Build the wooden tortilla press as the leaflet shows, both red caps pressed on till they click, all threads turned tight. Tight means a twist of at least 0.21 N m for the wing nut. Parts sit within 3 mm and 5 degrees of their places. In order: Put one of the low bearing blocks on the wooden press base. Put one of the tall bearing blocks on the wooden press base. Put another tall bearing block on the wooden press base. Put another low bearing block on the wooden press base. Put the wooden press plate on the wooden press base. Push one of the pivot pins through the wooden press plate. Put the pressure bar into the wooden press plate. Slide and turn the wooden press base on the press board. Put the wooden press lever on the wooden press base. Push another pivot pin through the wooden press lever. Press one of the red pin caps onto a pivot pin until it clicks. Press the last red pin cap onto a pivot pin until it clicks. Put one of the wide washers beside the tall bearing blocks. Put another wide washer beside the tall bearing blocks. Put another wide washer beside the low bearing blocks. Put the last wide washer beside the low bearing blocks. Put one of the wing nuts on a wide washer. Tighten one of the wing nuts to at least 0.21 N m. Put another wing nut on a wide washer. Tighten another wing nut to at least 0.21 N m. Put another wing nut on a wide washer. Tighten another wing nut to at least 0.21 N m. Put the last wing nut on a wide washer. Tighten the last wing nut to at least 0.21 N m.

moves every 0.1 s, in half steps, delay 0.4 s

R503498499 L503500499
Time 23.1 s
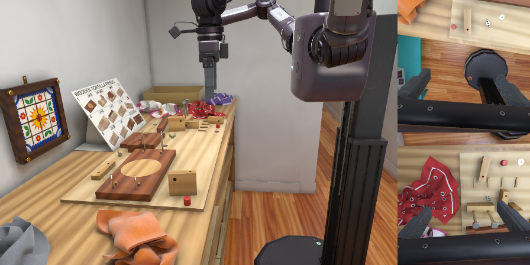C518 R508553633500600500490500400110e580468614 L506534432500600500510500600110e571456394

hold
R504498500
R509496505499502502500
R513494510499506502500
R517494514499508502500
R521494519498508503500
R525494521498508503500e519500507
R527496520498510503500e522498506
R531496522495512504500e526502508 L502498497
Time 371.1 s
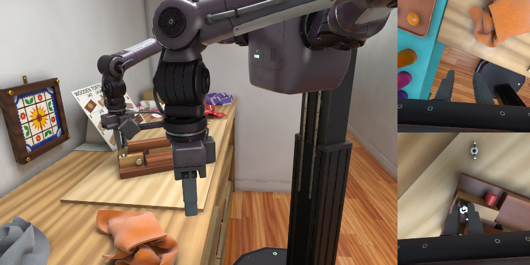C518 R423593491500600500579500561012e471498542 L493569355500600500487500599031e564479346

R502498501500610500500e500502493
R503498502500612500500e496498491
R503498502500610500500e496498491
R503498502500610500500
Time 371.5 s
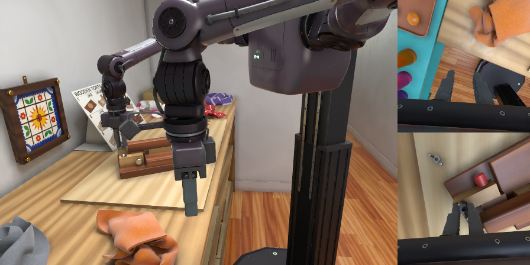C518 R423593491500600500598500483012e471498542 L493569355500600500487500599031e564479346

R503498502500610500500e500512496
R503498502500610500500
R503498502500602500511
R503498502500564500500
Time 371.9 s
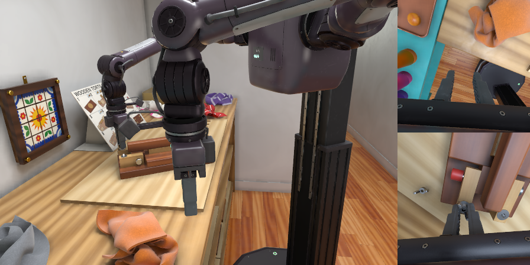C518 R423593491500600500553500415012e471498542 L493569355500600500487500599031e564479346

R502498501500522500500
hold
R504496500500492500500
R504482500500452500500e499476495
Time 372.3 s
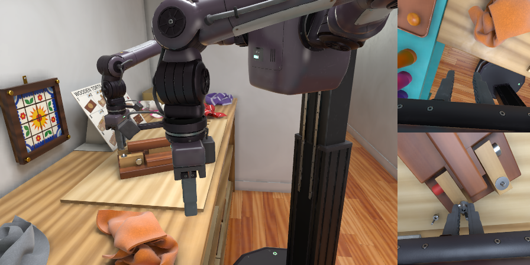C518 R423593491500600500475500403012e471501543 L493569355500600500487500599031e564479346

R502468501500410500500e493452489
R501462503500390500500e495440488
R503464502500386500508e498448487
R502478501500388500500e499466490
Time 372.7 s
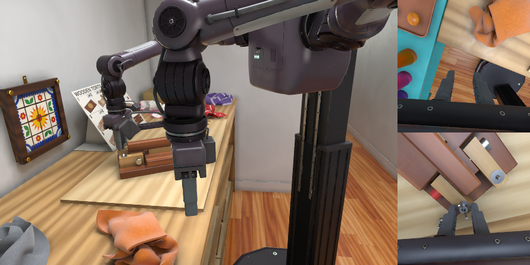C518 R423593491500600500467500405023e471502543 L493569355500600500487500599031e564479346

R502492501500388500500e497482485
R502500501500388500500e497484485
R501500503500386500500
R503498502500386500500
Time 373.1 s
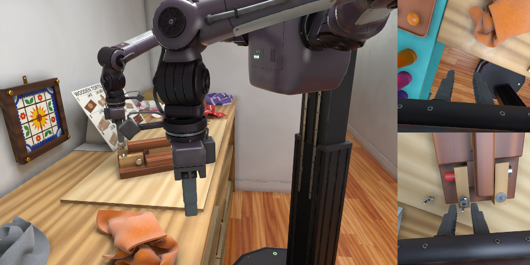C518 R423585491500600500542500409023e471490542 L493569355500600500487500599031e564479346

R503496502500388500500
R503498502500388500500e498494487
R502498501500386500500e498504492
R502500501500386500500e499506495
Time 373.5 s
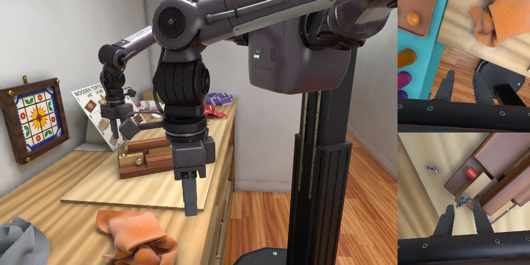C518 R423585491500600500596500472031e471486541 L493569355500600500487500599031e564479346

R501500503499386502500
R503498502500388500500e499502495
R502496501500388500500
R502500501500388500500e497508494
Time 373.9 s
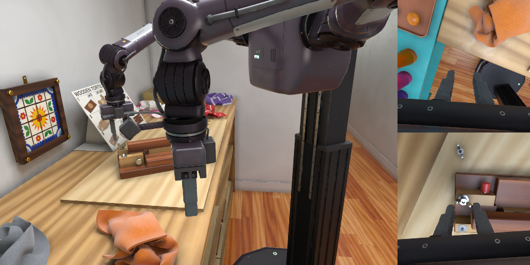C518 R423585491500600500584500554031e471484540 L493569355500600500487500599031e564479346

R502498501499386502500
R502500504500386500500e499502495
R502498501500386500500e499504495
R503500502500388500500
